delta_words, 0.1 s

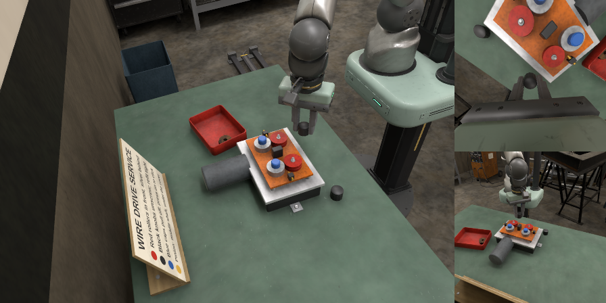R 118 554 602, 0 100 0, -91 0 42, 26. Camera 648, -8 71 70, 99 12 0

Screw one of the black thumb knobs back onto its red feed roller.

R left 13 up 17 near 4 ccw 26 close 26
